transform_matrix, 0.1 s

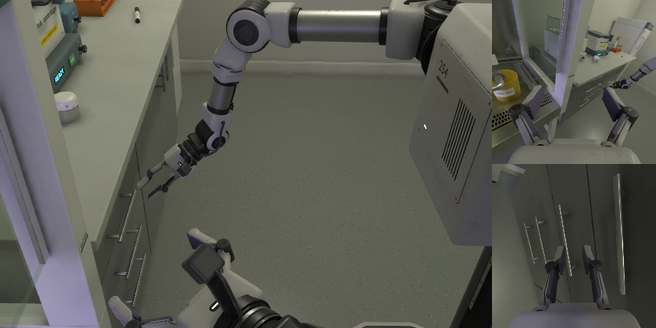R 690 -331 114, 75 33 -58, 64 -11 76, 30. L 538 275 500, 71 -69 -15, -67 -73 17, 96. Camera 444 628 902, 0 -81 -59, -100 -1 1
right matrix: -0.188 0.637 0.748 0.690 0.938 -0.110 0.329 -0.331 0.292 0.763 -0.577 0.114; gripper: 0.030
left matrix: 0.226 -0.666 0.711 0.538 0.021 -0.726 -0.687 0.275 0.974 0.171 -0.150 0.500; gripper: 0.096

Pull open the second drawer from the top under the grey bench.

right matrix: -0.197 0.604 0.772 0.702 0.965 -0.018 0.261 -0.331 0.172 0.797 -0.579 0.082
left matrix: 0.225 -0.667 0.711 0.538 0.021 -0.726 -0.687 0.274 0.974 0.169 -0.149 0.499
